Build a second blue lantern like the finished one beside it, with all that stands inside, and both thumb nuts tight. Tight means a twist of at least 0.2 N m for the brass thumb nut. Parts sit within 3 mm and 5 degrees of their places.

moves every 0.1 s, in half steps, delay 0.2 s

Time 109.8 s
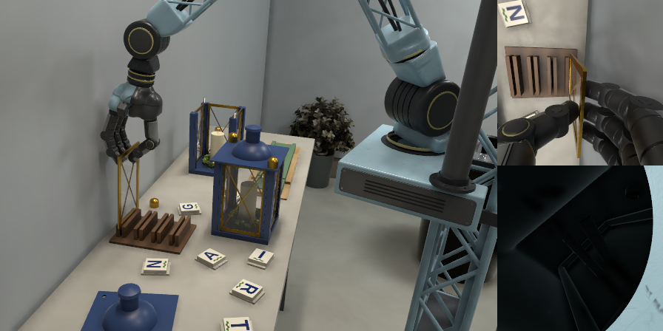C522 R436608524483598503404482520000t500487675i530509677m500509677r470508678e539470510

R523448508
R532440511
R537432514499500498500
R538428516
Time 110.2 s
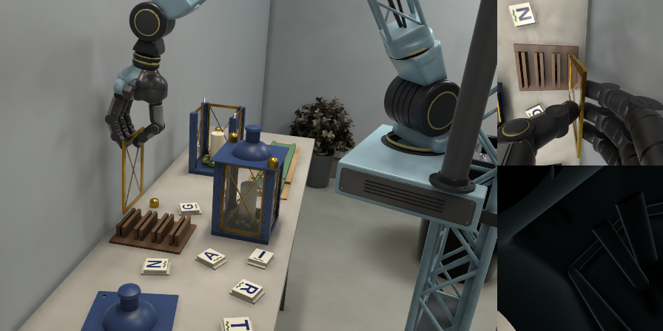C522 R440598525482598503404482520000t500487675i530509677m500509677r470508678e545465512

R537430520
R538432524
R536440531499494498500
R532452537501486498500
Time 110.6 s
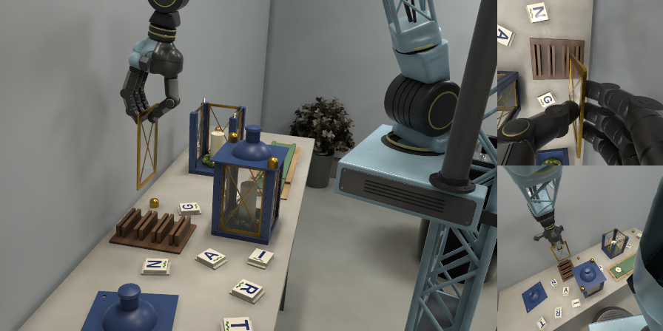C522 R448583529483598503404482520000t500487675i530509677m500509677r470508678e558458517

R526464540501476498500
R522472539501470498500
R519478542499466498500
R518482547499466498500
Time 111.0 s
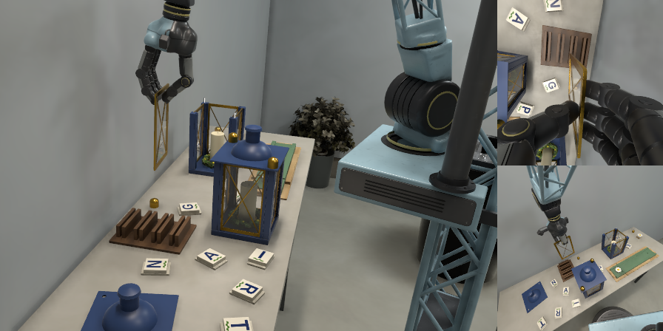C522 R454574537483599501402483507000t500487675i530509677m500509677r470508678e568453523

R517482551501466498500
R519482551502466499500
R519484551502466499500
R520486553499466498500
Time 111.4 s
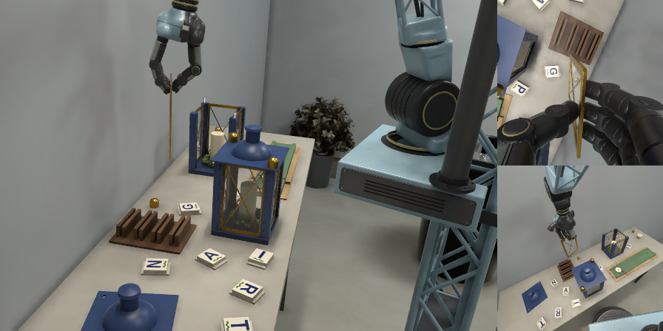C522 R458570547484599498403484482000t500487675i530509677m500509677r470508678e571451529

R519486551499466498500e503500512
R519486551501466498500
R519484551501468498500
R520484553501468498500
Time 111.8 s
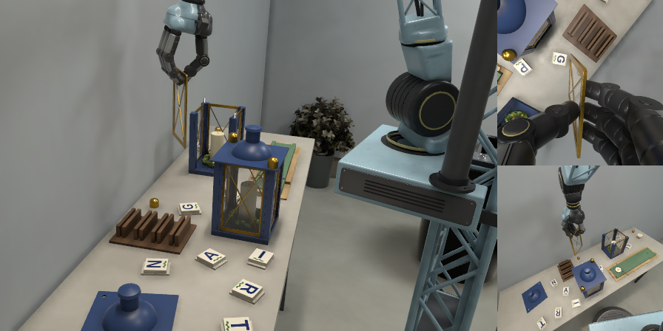C522 R462567558486599494411485457000t500487675i530509677m500509677r470508678e573450533

R518486553501466498500
R517486551501466498500
R517486551501466498500
R520486553500466500500
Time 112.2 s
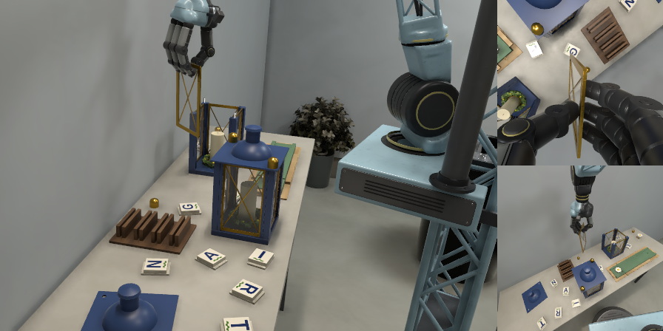C522 R466564569489599492424486436000t500487675i530509677m500509677r470508678e574450537

R521486552500466500500
R519486551501466498500
R517486551501466498500
R519486551501468498500
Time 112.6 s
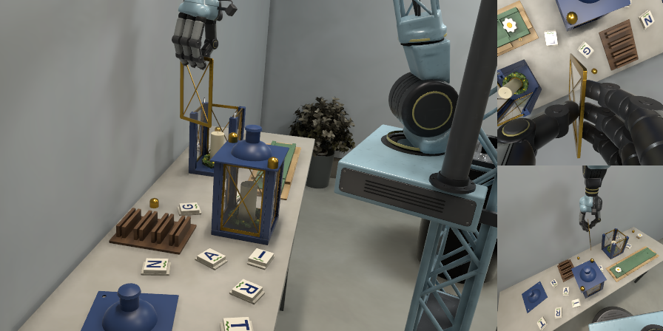C522 R470561580492599489443487419000t500487675i530509677m500509677r470508678e573451540

R519486551501468498500
R517486551501466498500
R515490552501468498500
R516492556500474500500
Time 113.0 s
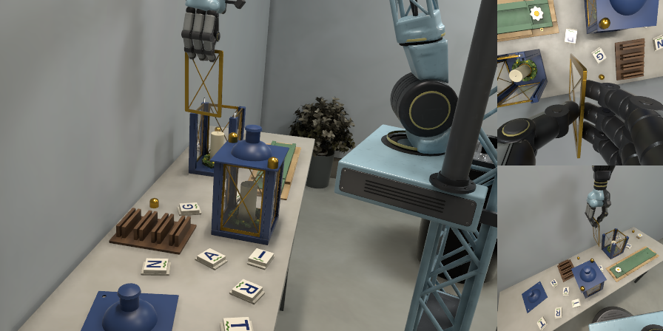C522 R474558591496599488465488407000t500487675i530509677m500509677r470508678e571451544

R519496565500484500500
R519498574
R517502574e478510517
R516504568
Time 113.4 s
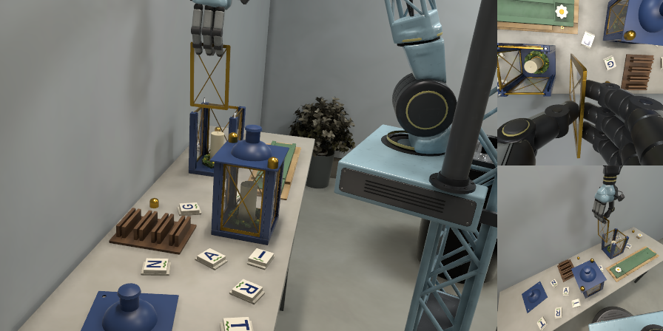C522 R478557604499599488481488403000t500487675i530509677m500509677r470508678e569452548

R511508551
R508514535
R503520518
R502526506
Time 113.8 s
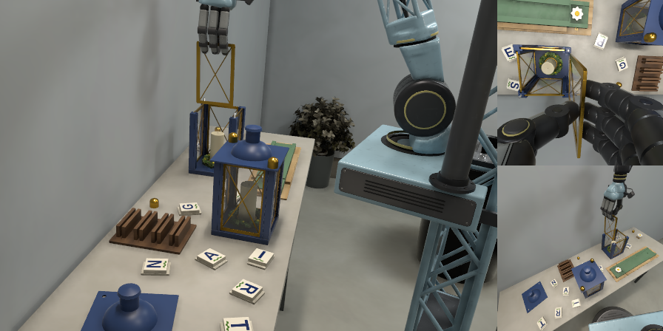C522 R480558617499599488481488403000t500487675i530509677m500509677r470508678e564455552

R501524502
R500516500
R502508499
hold
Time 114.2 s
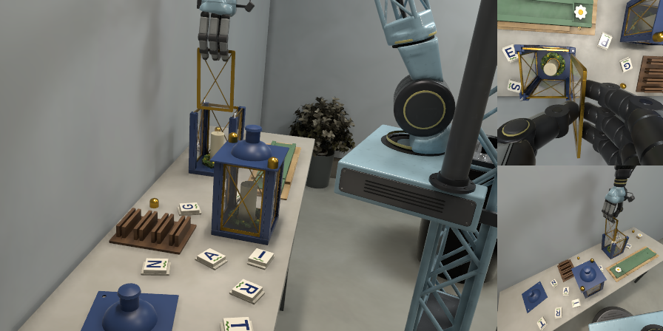C522 R480563619499599488481488403000t500487675i530509677m500509677r470508678e562456554

hold
hold
hold
R498500501
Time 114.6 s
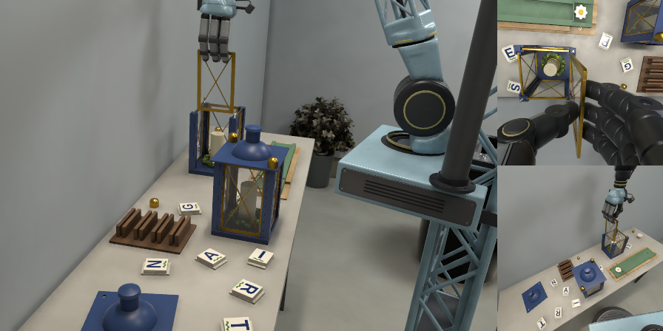C522 R481564619499599488481488403000t500487675i530509677m500509677r470508678e562456554

hold
R500502500498500501500
R500504500499500502500
R500504500499500502500
R500504500
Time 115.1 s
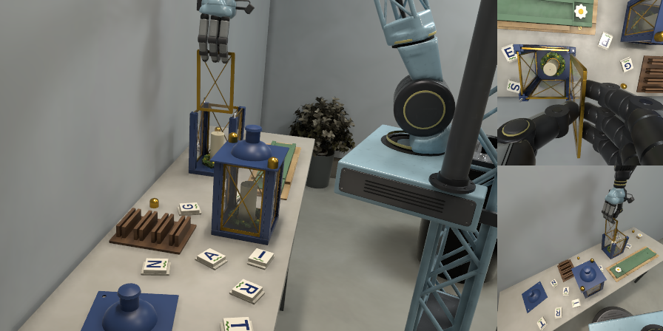C522 R480565619499599488481488403000t500487675i530509677m500509677r470508678e562456554

R498502501498500501500
R498502501
R500500500498500501500
hold
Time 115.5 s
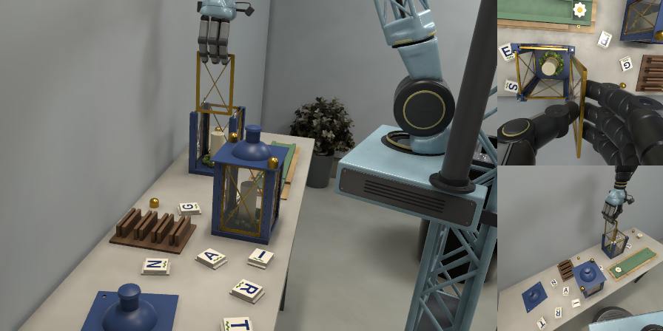C522 R480566619497599487481487403000t500487675i530509677m500509677r470508678e561456554

hold
hold
R502500501
R502504501500498500500
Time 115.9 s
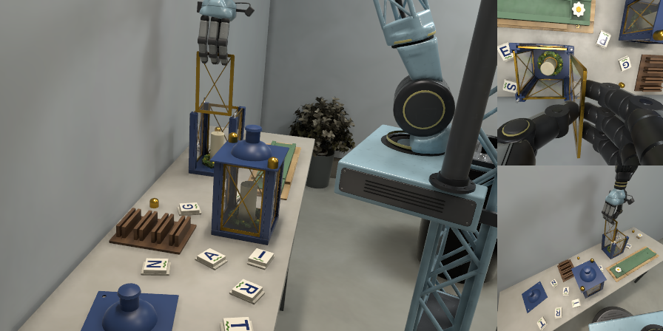C522 R480566619497599486481486403000t500487675i530509677m500509677r470508678e561456555

R502506499
R500506500
R500504500
R500506500
